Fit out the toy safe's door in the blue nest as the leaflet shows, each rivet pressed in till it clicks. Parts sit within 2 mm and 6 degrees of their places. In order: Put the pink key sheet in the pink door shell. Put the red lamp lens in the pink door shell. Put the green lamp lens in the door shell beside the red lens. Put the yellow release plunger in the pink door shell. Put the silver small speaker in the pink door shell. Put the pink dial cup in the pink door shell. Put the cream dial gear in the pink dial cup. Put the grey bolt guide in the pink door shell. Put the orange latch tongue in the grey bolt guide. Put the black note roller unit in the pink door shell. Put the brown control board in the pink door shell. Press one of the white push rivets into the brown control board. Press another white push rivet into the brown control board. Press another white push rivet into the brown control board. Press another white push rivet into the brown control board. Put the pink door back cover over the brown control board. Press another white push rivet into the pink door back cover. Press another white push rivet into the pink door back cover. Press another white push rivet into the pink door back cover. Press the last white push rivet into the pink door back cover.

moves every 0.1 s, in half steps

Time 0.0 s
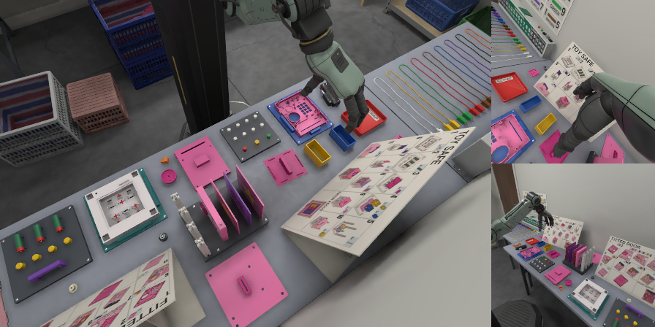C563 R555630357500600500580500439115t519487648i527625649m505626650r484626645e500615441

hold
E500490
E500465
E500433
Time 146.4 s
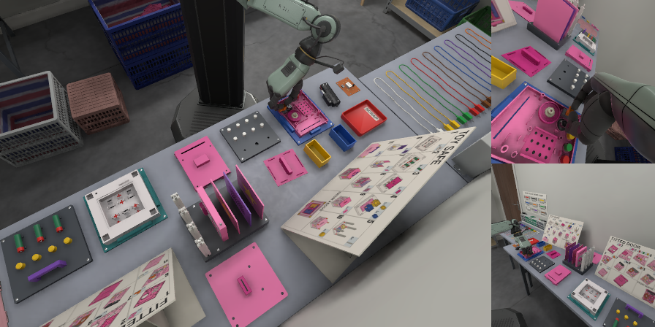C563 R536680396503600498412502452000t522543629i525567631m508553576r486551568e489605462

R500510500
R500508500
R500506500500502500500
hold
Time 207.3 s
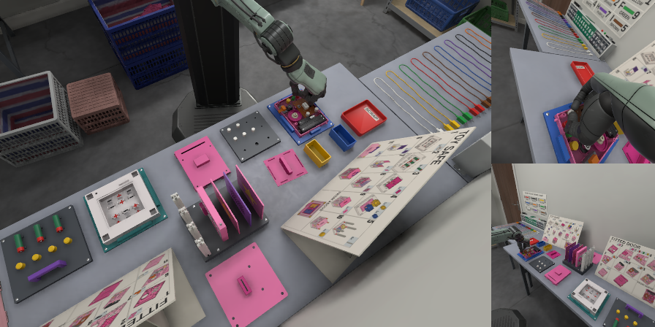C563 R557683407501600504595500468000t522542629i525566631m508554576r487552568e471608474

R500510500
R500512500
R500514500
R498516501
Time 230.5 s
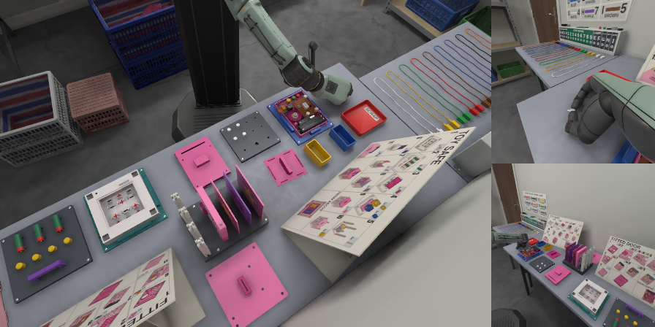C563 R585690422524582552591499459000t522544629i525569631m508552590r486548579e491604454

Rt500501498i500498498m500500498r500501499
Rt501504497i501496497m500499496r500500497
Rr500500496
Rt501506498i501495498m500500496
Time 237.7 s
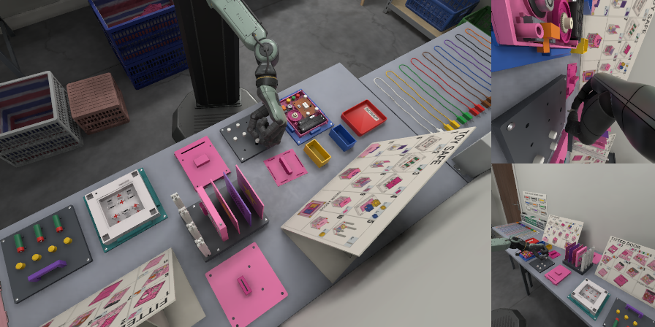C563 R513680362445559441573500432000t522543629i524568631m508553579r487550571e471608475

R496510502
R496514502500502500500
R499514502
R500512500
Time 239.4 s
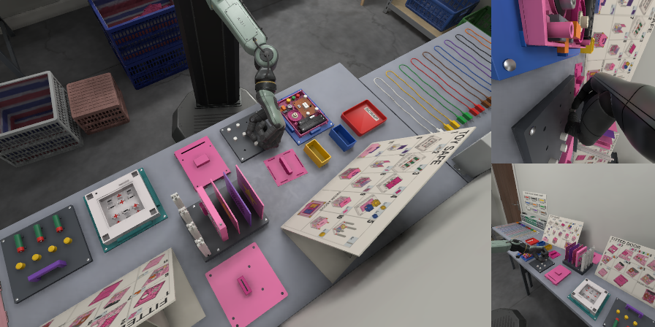C563 R512685362444559441573500431001t522541629i525569630m508553579r487550571e472608474

Rt500496500i499507500m500499503r500499503
Ri499507501m500499506r500498506
R500500500i499506501m500500507r500499506
Rm500500506r500499505
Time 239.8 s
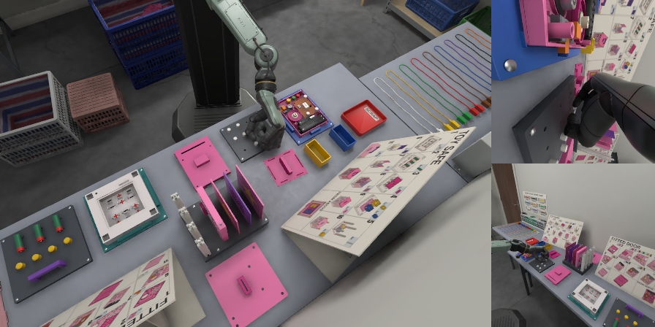C563 R512685362444559441573500431008t522538629i523577631m508552585r487549576e472608474

Rr500500503
Rm499500502r500500502
R500496500t500501500m499500502
R500492500t501503499i501497499m500500499r500500499
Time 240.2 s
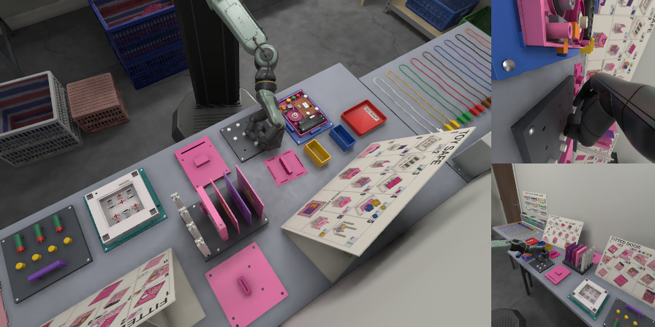C563 R512685362444559441573500431008t522538629i523578631m508552589r487549579e472608474

R500488500t501505498i501494498m500500496r500500496
R500482500t500499500i500498500m500500501r500500501
R500476500t500498500m500500502r500500502
R500472500t500500499i500499500m500500501r500500501
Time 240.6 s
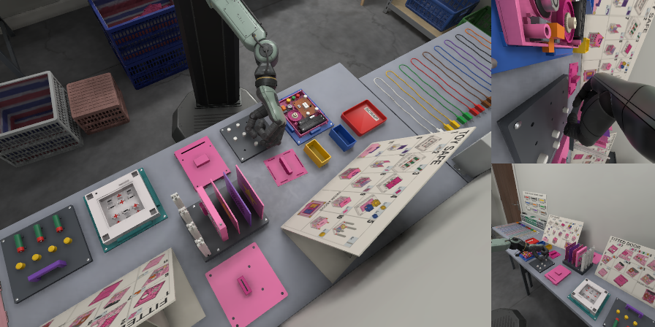C563 R512680362444559441573500431006t522538628i524576631m508552589r487549579e471608475

R500472500t500499500i500499500m500500501r500500501
R500478500t500499501i500499500
Ri500501500
R498498499
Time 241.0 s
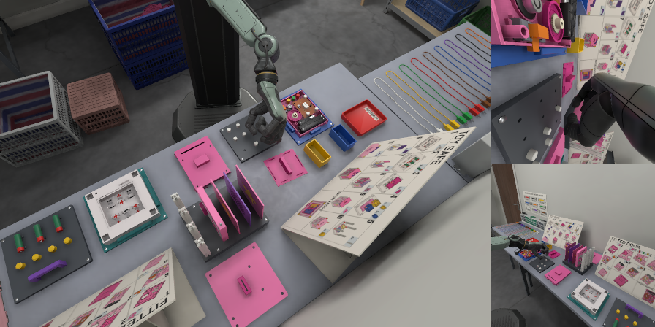C563 R512677362445559441573500431006t522538629i524575630m508552589r487548580e469608477

hold
hold
R500498500505502496500i500499500
R498496499510504492500
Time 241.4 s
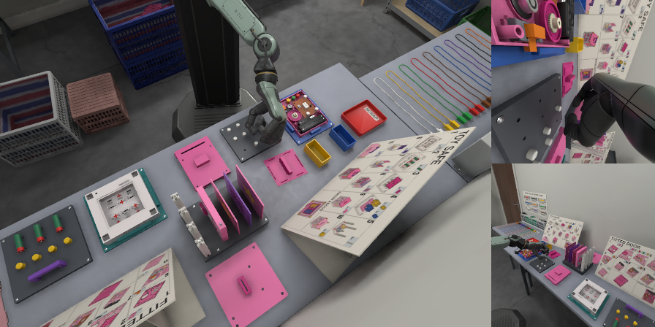C563 R512676362445562444572500430007t522538629i524575630m508552590r487548580e469608477

R498494496513506487500
R498494496518506483500
R498492496522508479500
R496492495522510476500
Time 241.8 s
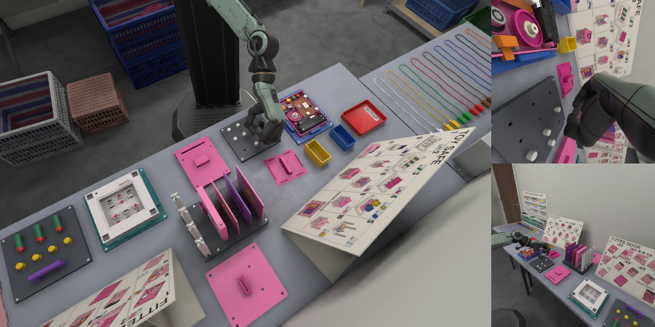C563 R512676362453576456568500426007t522538629i524575630m508552590r487548580e470608476

R496492495523510474500
R495492497523508474500
R495492497523508474500
R496494495523510474500
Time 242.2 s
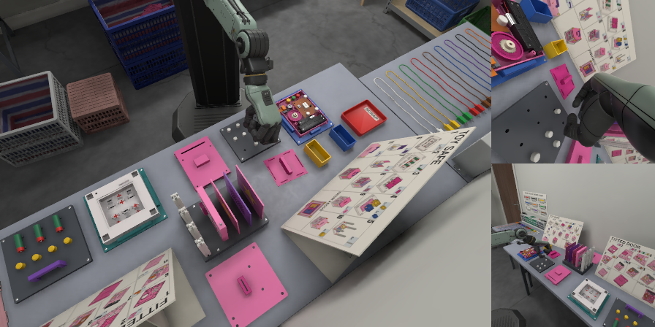C563 R511675362467591473563500422007t522538629i524575630m508552590r487548580e470608475

R494494494521510473500
R493496496520510475500
R493498496520510475500
R493498496521510473500
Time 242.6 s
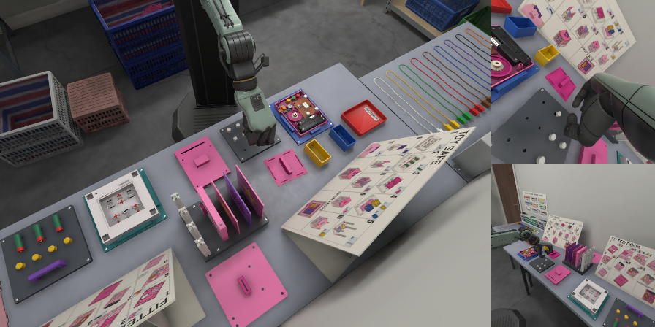C563 R511674362486598490557500418007t522538629i524575630m508552590r487548580e471608471

R493498496517508475500
R495500497513506480500
R497506498508504486500
R498508499504502493500
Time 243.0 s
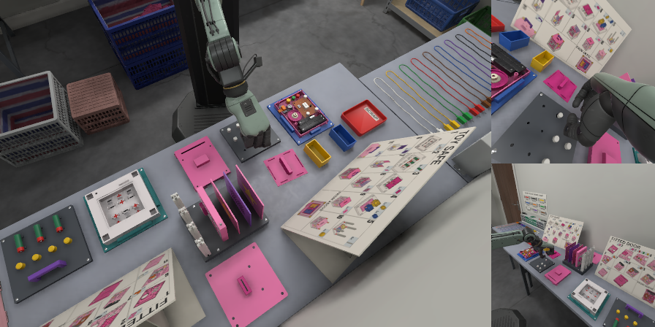C563 R511675361499600499553500415007t522538629i524575630m508552590r487548580e472608469

R500506500502502497500
hold
hold
R503508502
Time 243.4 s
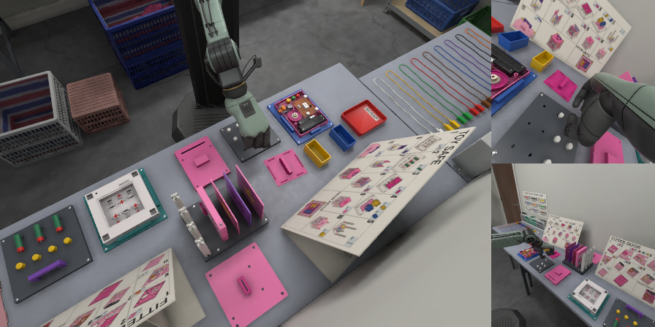C563 R511676361500600499553499415007t522538629i524575630m508552590r487548580e472608468

R507520504502500501500
R508528502
R508532502
R503530502
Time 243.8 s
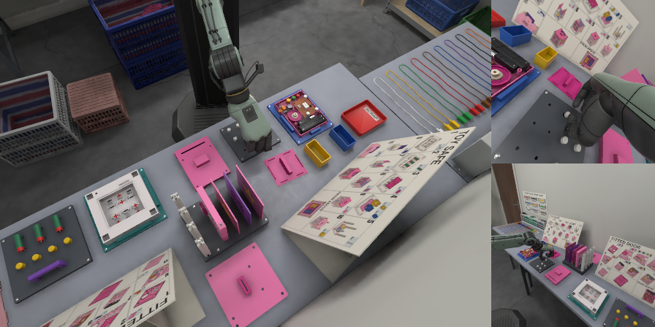C563 R512682362500600501553501415007t522538629i524575630m508552590r487549580e472608467

R502524501
R500518500
R499514502
R500506500
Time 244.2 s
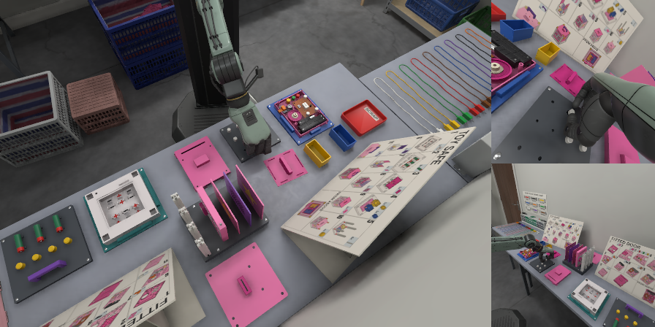C563 R512686362500600500553500415007t522538629i524575630m508552590r487549580e472608466

hold
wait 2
Rt500503500i500497500
Rt500505500i501495500
hold
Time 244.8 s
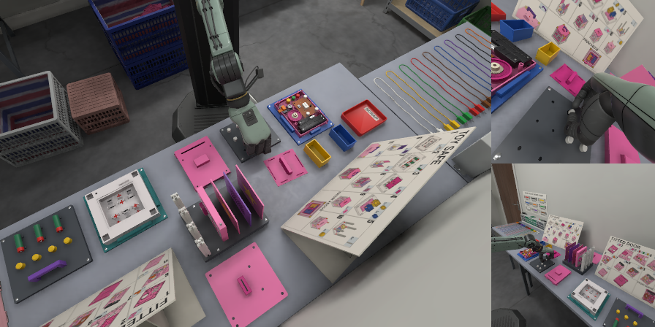C563 R512686362500600500553500415001t522541629i524571630m508552590r487549580e472608466

Rt500503500i501495500
Rt500503500i500495500
Ri500495500
Rt500500499i500499499
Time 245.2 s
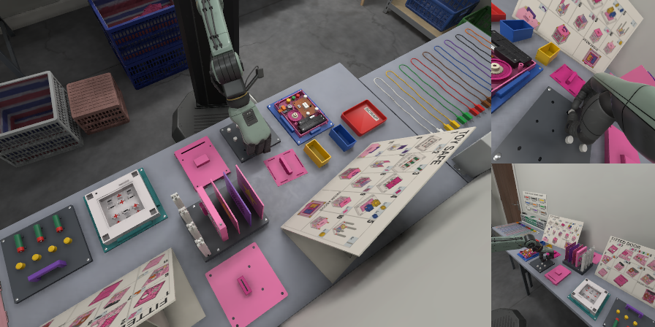C563 R512686362500600500553500415000t522543630i524568631m508552589r487549580e472608466

Rt501502498i501498498m500500497r500500497
Rm500500496r500500496
Rt500504498i500496499
Rt500505498m500500496r500500497
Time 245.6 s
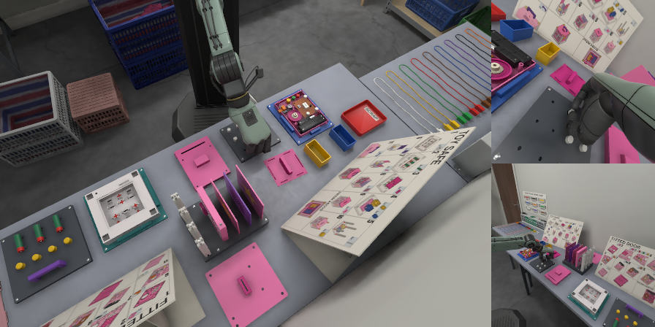C563 R512686362500600500553500415000t522543629i525567630m508552586r487549576e472608466

Ri500495498m500500496r500500497
Rt501506497m500500496r500500497
R500496500t501507497i501494497m500500496r500501497
R500486500m500500496r500501497
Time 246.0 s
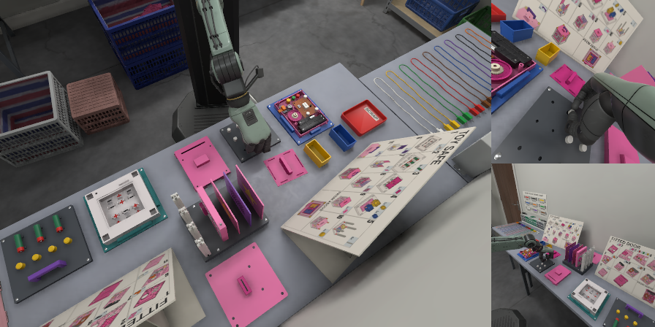C563 R512685362500600500553500415000t522543629i525567631m508552580r487549572e472608466

R504470505500504500500
R512454515500506500500m500501497r500501497
R526454535500512500500
R544464555500520500500
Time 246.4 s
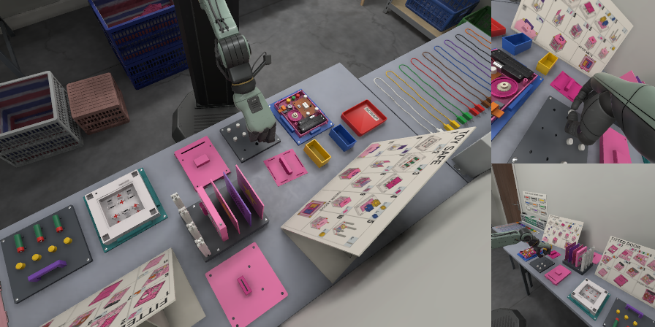C563 R517676368500600500546500411000t522543629i525567631m508553577r487550569e471608472

R553478567500524500500m500501499r500501498
R554486568500524500500
R554492568501524498500
R554494568501526498500
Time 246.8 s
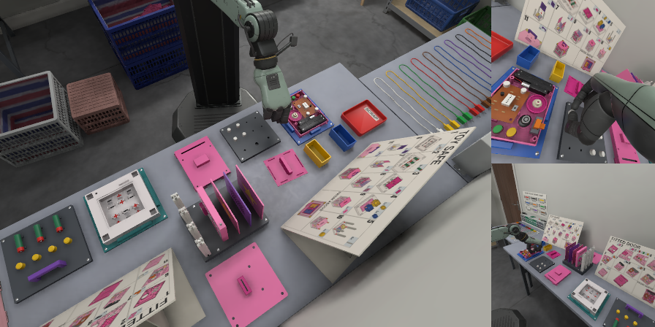C563 R529673383500600500528500404000t522543629i525567631m508554576r486551567e467608480

R554494568501526498500
R556498569501526498500
R556504569503526499500
R546516559503522499500
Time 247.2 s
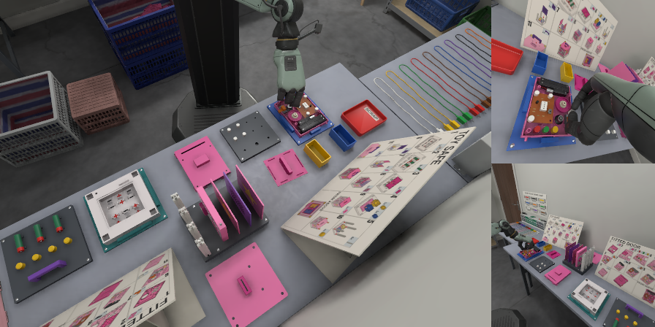C563 R542673398500600499508499400000t522543629i525567631m508554576r486551567e465608480

R533530541503516499500
R519532523503508499500
R506524509
R501514503
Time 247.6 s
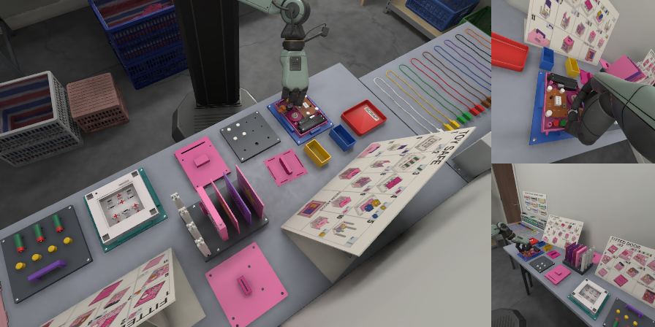C563 R545679402500600500502500400000t522543629i525567631m508554576r486551567e467608478

hold
hold
R501502498501500498500
R503506499500500496500
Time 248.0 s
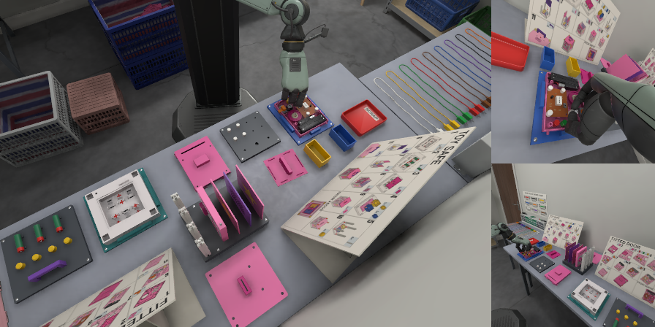C563 R545679402501600500502500400000t522543629i525567631m508554576r486551567e468608478

R503506499500500496500
R501508498500502496500
R501508498
R500510500
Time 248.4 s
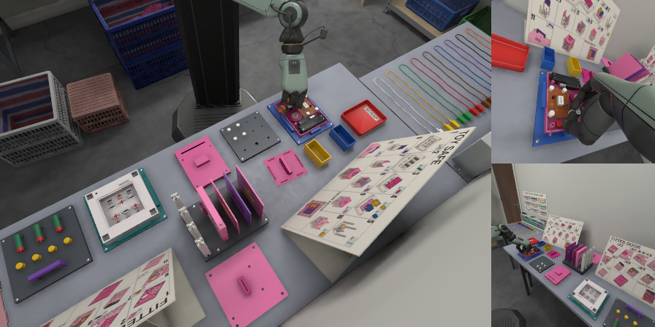C563 R546681402504600500502500400000t522543629i525567631m508554576r486551567e467608478

R500508500
R500506500
hold
hold
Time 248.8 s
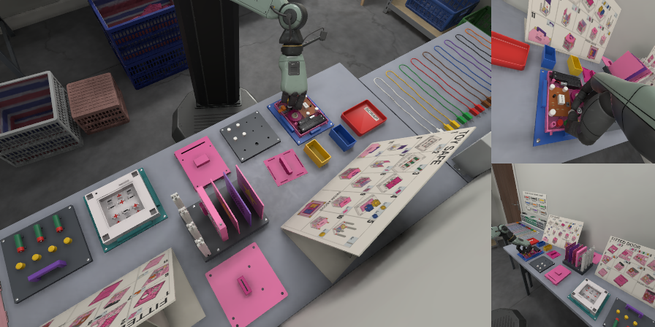C563 R546682402504600500502500400000t522543629i525567631m508554576r486551567e468608478

hold
R500500500
R500504500
R500508500
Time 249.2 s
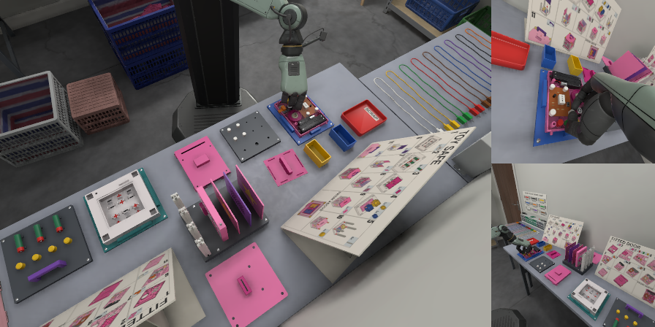C563 R546683402504600500502500400000t522543629i525567631m508554576r486551567e468608478

R500508500
R500512500
R500514500
R500516500
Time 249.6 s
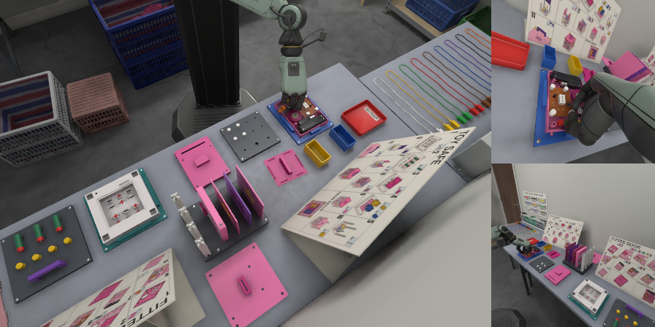C563 R546683402504600500502500400000t522542629i525567630m508554576r486551567e468608477

R500516500
R499516502
hold
hold
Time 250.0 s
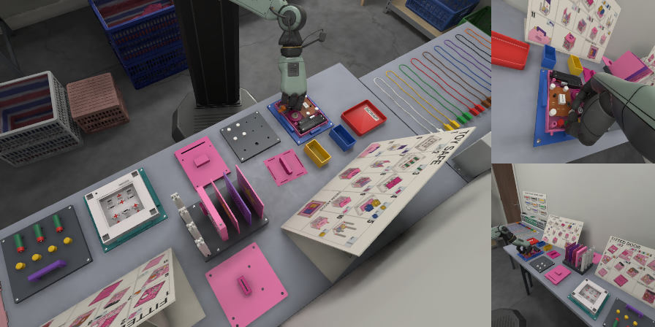C563 R546684402505600500502500400000t522542628i525567629m508554576r486551567e468608477

R500506500t500504499i500497499
R500500500t500500501i500499500
R500496500t500499500i500501500
R500494500
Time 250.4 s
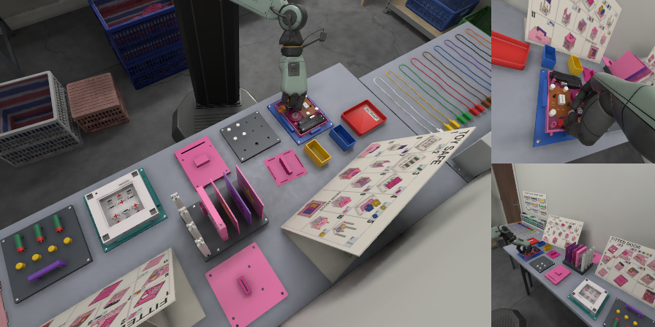C563 R546683402504600500502500400000t522541629i525567630m508554576r486551567e468608478

R500488500t500498500i500502500
R500480500t500496500i499505500m500499504r500499504
R498474499i499506501m500498508r500499506
R496470500t500498500m500498509r500499506
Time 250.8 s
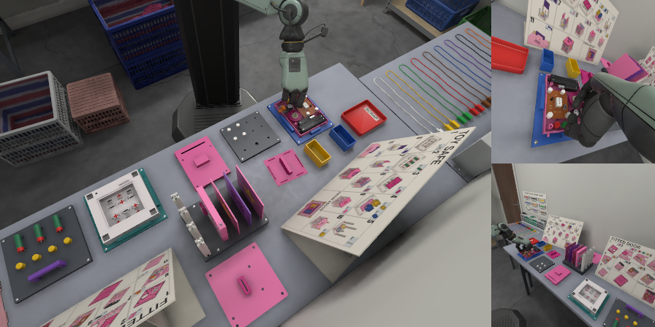C563 R546678402504600500502500400006t522538629i524573630m508552582r487550572e467608478

R488468500m500500507r500499507
R484472500i500501500m500500505r500499506
R491482499r500499505
Rm500500503
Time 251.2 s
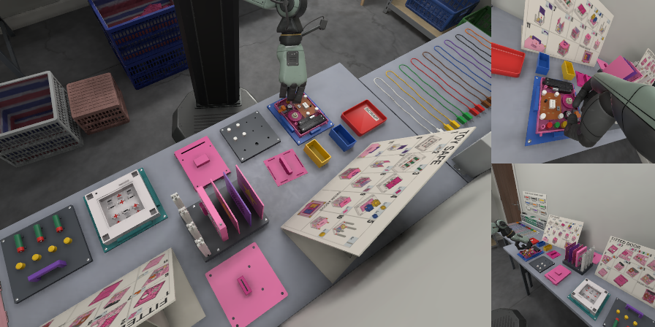C563 R543673402504600500502500400006t522538629i524574631m508552588r487549579e465608479

hold
hold
R485500491500506500500t501499500i500502500
R467500477500512500500t501495500i499505500
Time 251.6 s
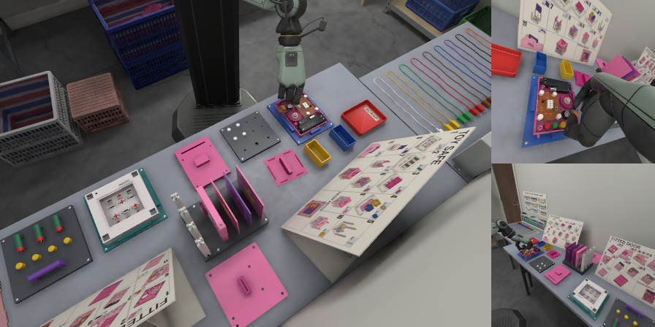C563 R541673400504600500498500400008t522537629i524576631m508552590r487549579e465608480

R451500465500518500500t501492500i499508500
R438498455499526502500t500491500i499510500
R427498446501530503500t499489500i498511500
R421498442501532503500t498490503i498509503
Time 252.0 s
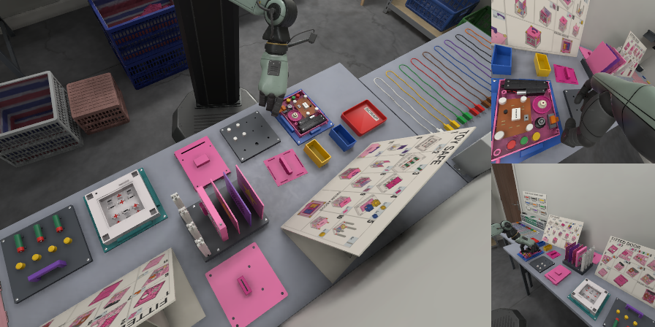C563 R526673390504600501479501402026t522525629i522588631m508552590r487549579e465608481

R419498441499534502500
R419498441498534503500
R419498441498534503500t500499501
R419498441498534503500
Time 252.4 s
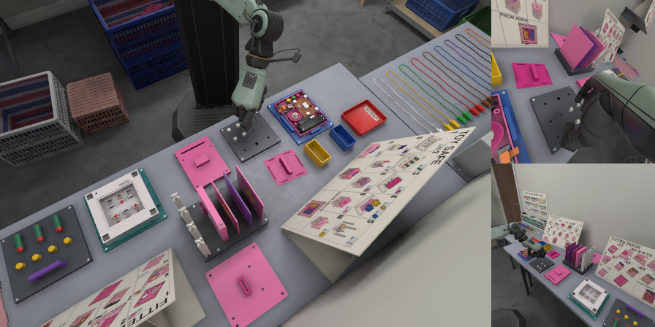C563 R508673377503600500454501411032t521520632i521592634m508552590r487549579e468608479

R417498440500534504500
R418496438500534504500
R420496439500534504500
R420498439499534502500
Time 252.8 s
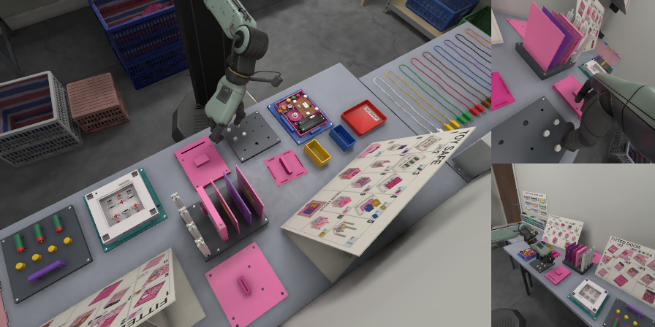C563 R489672364502600500433501426033t521520632i521592634m508552590r487549579e472608471

R418498438499534502500
R421496442500532504500
R431498448500528504500
R442502457501524503500
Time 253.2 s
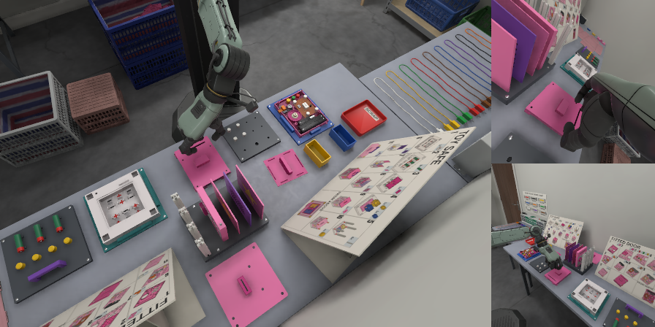C563 R473672353501600501418501443033t521520632i521592634m508552590r487549579e474607458

R463508473499516502500
R482512487499508502500
R493508496
hold
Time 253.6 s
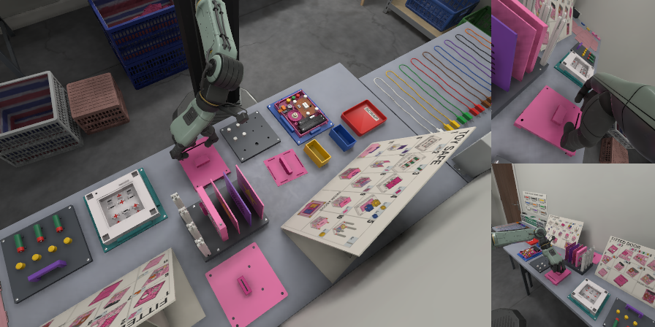C563 R468674350501600501415501448033t521520632i521592634m508552590r487549579e475606453

hold
hold
R503508495499500502500
R508518491
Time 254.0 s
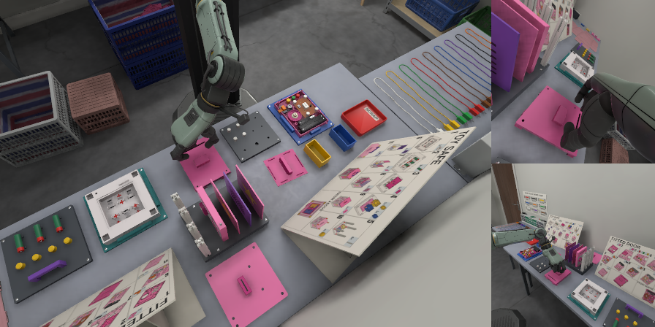C563 R469675349500600500415500448033t521520632i521592634m508552590r487549579e475605453

R510526487
R509530489
R506530494
R501524498
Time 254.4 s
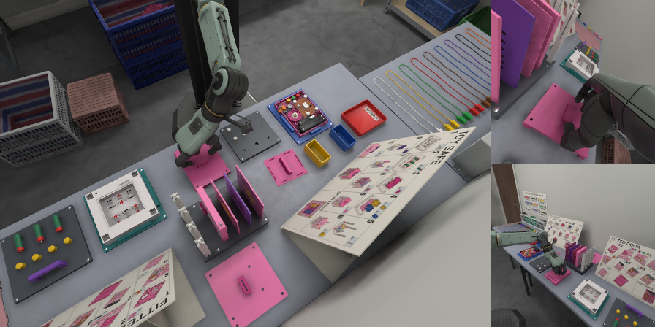C563 R471682347500600500415500448033t521520632i521592634m508552590r487549579e476604449

R500518500
R500512500
R500506500
hold
hold
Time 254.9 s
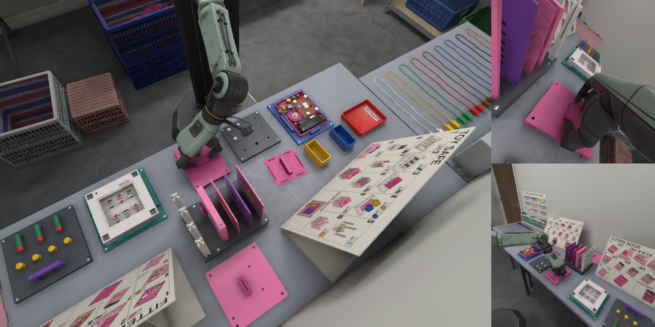C563 R471684347500600500415500448032t521520632i521592634m508552590r487549579e476604448

Rt501502497i501498497
Rt501506497i501495497
hold
Ri500496499
Ri500495500
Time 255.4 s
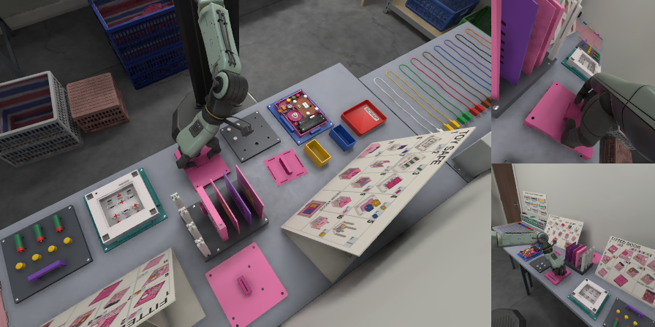C563 R471684347500600500415500448024t522526629i522586630m508552590r487549579e476604448

Ri500495500
Rt500502500i500495500
Rt500500499i500499499
Rt500503499i500497499m500500499r500500499
Rt501506498i501494498m500499496r500500496
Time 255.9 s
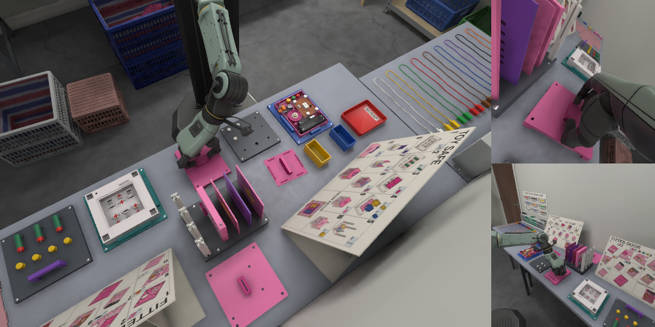C563 R471684347500600500415500448022t522526629i523583631m508552589r487549579e476604448

Rt501508498i501492497
Rm500500496r500500496
Rt500508498i501491497m500500496r500500497
Rm500500496r500500497
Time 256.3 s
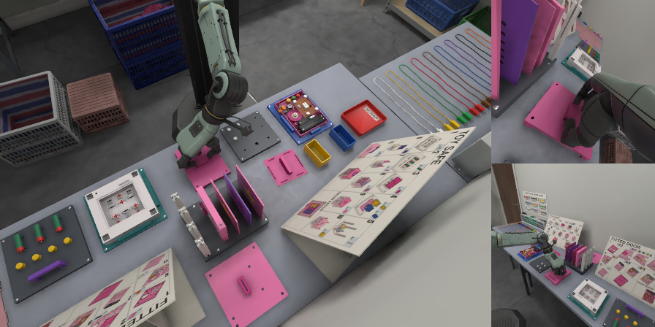C563 R471684347500600500415500448022t522527629i522584631m508552583r487549574e476604448

Rm500500496r500501497
R500500500
R500490500t500508497m500500496r500501497
R502476501500498500500
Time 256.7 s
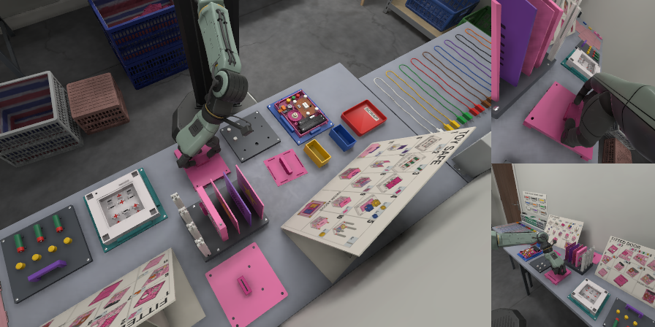C563 R471682347500600500415500448022t522527630i522583631m508552579r487550570e476604448

R507462504500492500500m500501497r500501497
R514456508500484500500
R522462514500474500500
R529476518500466500500m500501499r500501499
